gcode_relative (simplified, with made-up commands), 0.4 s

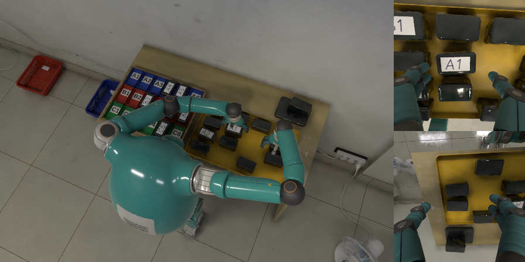R 348 -444 213, 1 -1 -100, 0 100 -1, 111, tips 0 -65 145, 12 64 146, -12 64 146. L 437 -208 100, 13 -1 -99, -2 -100 1, 111, tips 0 65 145, 12 -63 147, -12 -63 147. Base. Camera -327 -438 1753, 36 22 -90, 40 -91 -6

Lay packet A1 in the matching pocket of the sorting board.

T2 G91 G1 X9.3 Y4.5 Z-36.2 A0.0 B0.0 C5.6 S111.3
